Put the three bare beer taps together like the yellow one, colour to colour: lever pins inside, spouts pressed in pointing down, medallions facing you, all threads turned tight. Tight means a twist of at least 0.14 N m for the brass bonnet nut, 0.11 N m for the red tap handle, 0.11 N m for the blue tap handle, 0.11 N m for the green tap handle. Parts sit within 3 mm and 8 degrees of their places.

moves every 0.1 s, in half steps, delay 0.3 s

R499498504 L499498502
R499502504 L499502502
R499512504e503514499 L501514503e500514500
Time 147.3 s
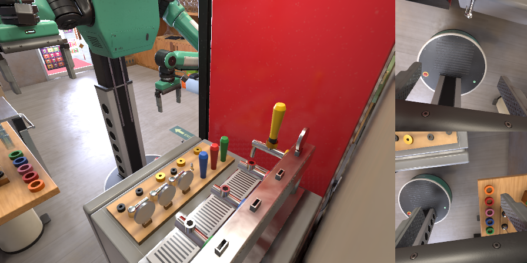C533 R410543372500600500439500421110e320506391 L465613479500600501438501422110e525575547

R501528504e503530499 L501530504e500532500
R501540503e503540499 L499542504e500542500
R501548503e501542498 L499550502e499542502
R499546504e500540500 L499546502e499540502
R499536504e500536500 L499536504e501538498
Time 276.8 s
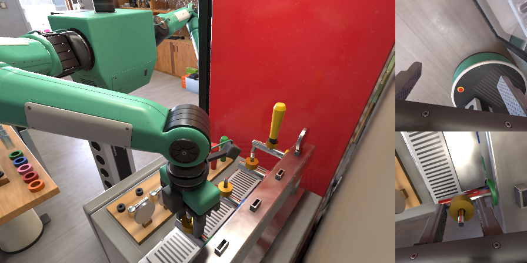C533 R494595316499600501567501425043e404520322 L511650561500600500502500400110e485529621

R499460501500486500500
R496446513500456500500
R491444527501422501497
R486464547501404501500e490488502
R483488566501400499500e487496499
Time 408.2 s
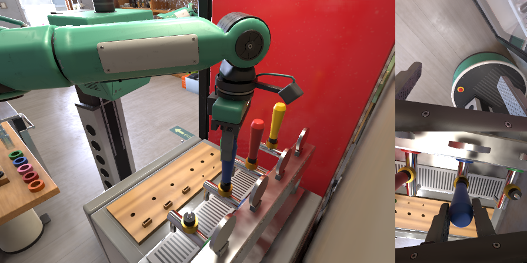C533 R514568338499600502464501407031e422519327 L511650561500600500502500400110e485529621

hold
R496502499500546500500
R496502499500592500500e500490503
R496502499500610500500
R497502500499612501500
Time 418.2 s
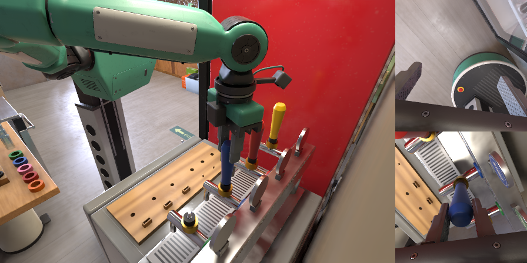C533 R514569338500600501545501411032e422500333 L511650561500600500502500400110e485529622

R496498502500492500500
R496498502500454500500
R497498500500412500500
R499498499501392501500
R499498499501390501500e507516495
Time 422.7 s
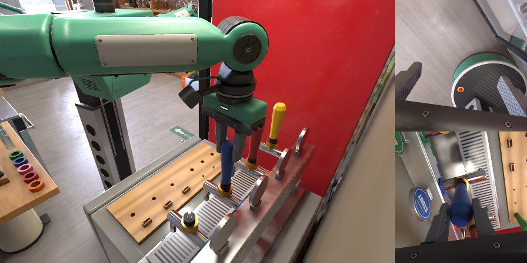C533 R514569338500600501439499579031e421514328 L511650561500600500502500400110e485529622

R496504499499610501500
R496504499499612501500
R496504499499612501500e505486507
R496504499499612501500
R496504499499612501500
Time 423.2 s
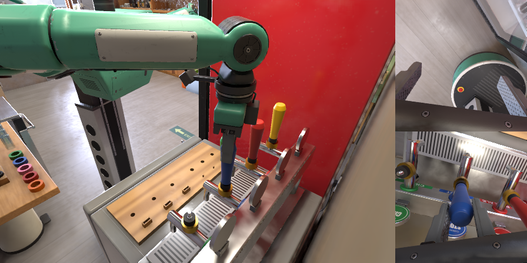C533 R514569338499600501538499593031e421511329 L511650561500600500502500400110e485529621

R496504499499612501500e505486507
R496504499499610501500
R496502499499610501500
R496502499499612501500e507482510
R496502499500612503500
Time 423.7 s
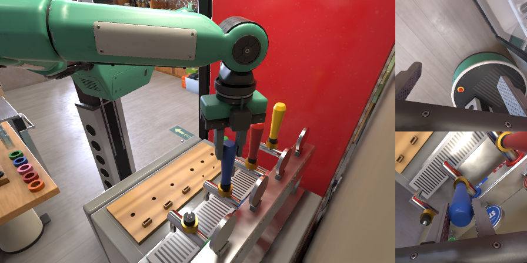C533 R514569338500600502599500513031e421507330 L511650561500600500502500400110e485529621

R496502499500612503500
R496502499499604501500
R496502499499564501500
R496502499501522501500e507492507
R496502499501504501500
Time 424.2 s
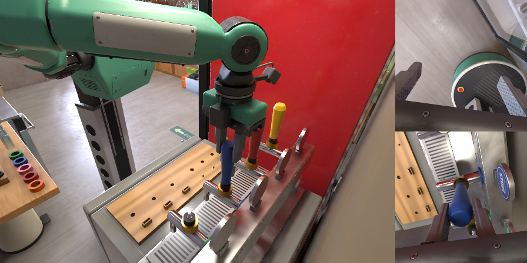C533 R514569338500600501562501421031e422503332 L511650561500600500502500400110e485529621

R497502500
R497502500500498500512
R497502500500498500500
hold
hold
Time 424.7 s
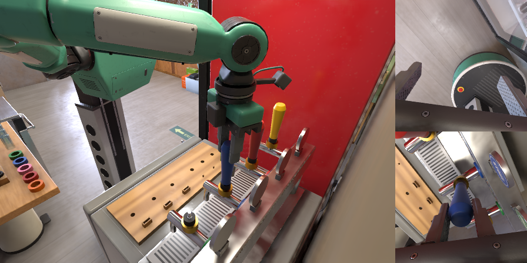C533 R514569338499600501545502411031e422500333 L511650561500600500502500400110e485529621

R497498500500492500500
R497498500500454500500
R497498500500412500500
R497498500501392501500
R497498500501390499500
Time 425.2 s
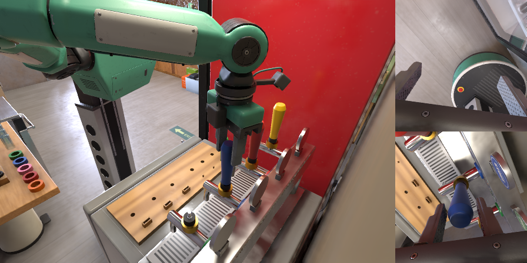C533 R514569338499600501551502414043e422501333 L511650561500600500502500400110e485529621

R496500499501390499500
R496498499500388500500e504514496
R497498500500388500500
R499496501501388499500
R497498500501388499500
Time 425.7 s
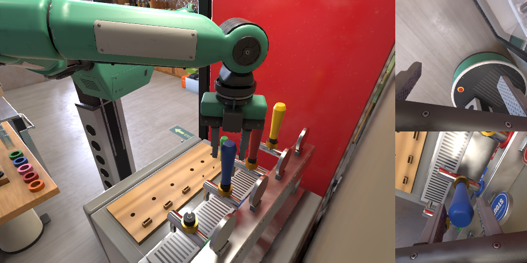C533 R514569338499600501600501497043e421506331 L511650561500600500502500400110e485529622

R497500500500388500500e504512498
R496498499500390500500
R497498500500390500500
R497498500501388499500
R497498500501388501500e504510498
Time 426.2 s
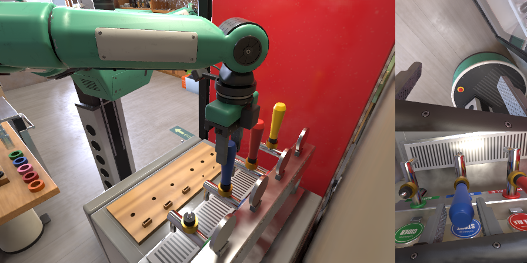C533 R514569338499600501552500585043e421510329 L511650561500600500502500400110e485529621

R497498500501388501500
R499498501501390499500
R497498500501390499500
R496498499500388500500e503506500
R497500500500388500500
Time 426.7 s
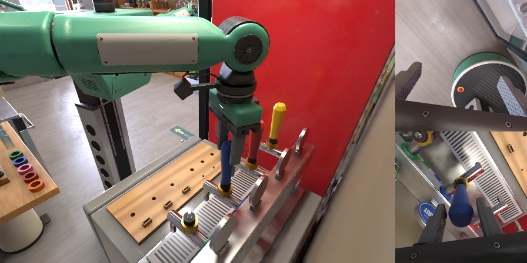C533 R514569338499600501452499588043e422513328 L511650561500600500502500400110e485529621

R499498501501388499500
R497498500503390500500
R497498497500390500500
R496500499500388500500e506506500
R497498500500396500500
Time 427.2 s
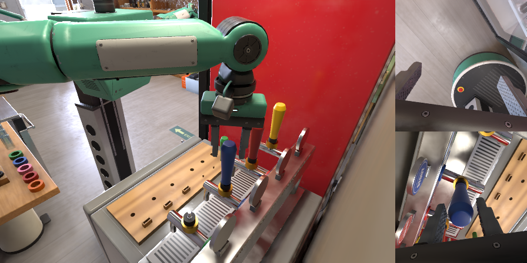C533 R514569338500600501400500503043e421516327 L511650561500600500502500400110e485529622

R497496500500436500500
R497498500500476500500
R497500500
R497500500500500500460
R497500500500502500460
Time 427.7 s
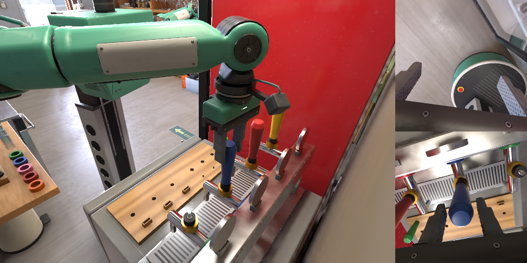C533 R514568338499600501429500430043e421518327 L511650561500600500502500400110e485529621

R497498500500502500460
R497498500500500500490
R497498500500508500490
R497500500500546500490
R497500500500588500500
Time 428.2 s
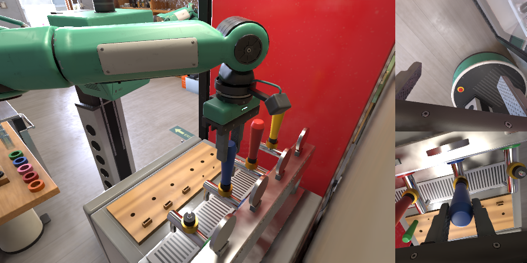C533 R514569338499600501429500430031e422518327 L511650561500600500502500400110e485529621

R497502500500608500500e502488504
R497502497500610500500
R496504499500612500500
R496504499499612501500
R496504499499612501500e504490504
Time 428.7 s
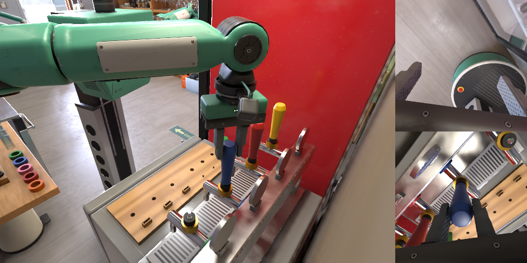C533 R514569338500600501401500487031e421517327 L511650561500600500502500400110e485529621

R496504499499610501500
R496504499499610501500
R496504499499612501500e506488505
R496504499499612501500
R496504499499612501500
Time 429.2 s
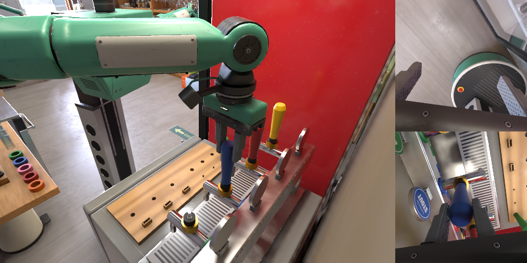C533 R514569338500600501439499579031e421515328 L511650561500600500502500400110e485529621

R496504499499612501500e503488506
R496504499499612501500
R496504499499610501500
R496504499499610501500e505484507
R496504499499612501500
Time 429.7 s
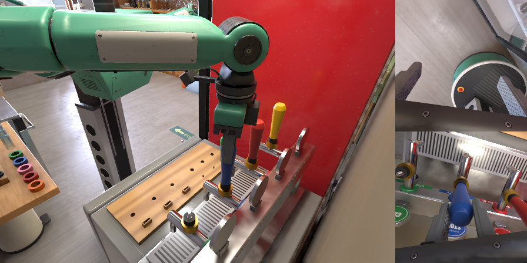C533 R514569338499600501538499592031e421511329 L511650561500600500502500400110e485529621

R496504499499612501500
R496504499499612501500
R496504499499610501500e507482510
R496504499499610501500
R496504499500612503500
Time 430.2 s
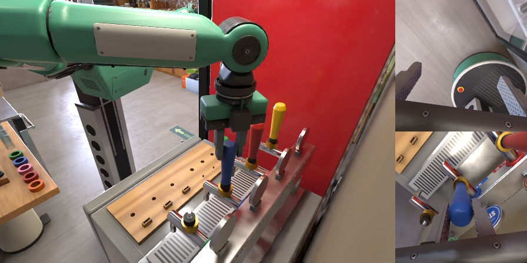C533 R514569338500600502599500514031e421508330 L511650561500600500502500400110e485529621

R496504499500612503500
R496504499500604503500e509482511
R496504499500566503500
hold
hold
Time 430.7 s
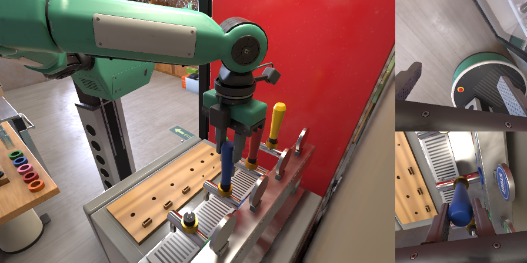C533 R514569338500600501562501422031e422503332 L511650561500600500502500400110e485529621

hold
R496504499500500500512
hold
hold
hold
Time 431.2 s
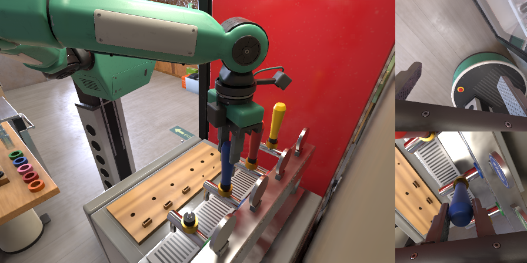C533 R514569338499600501546502411032e422501333 L511650561500600500502500400110e485529621

R497496503500474500500
R497496503500430500500
R497498500500400500500
R497498497500390500500
R496500499501388501500
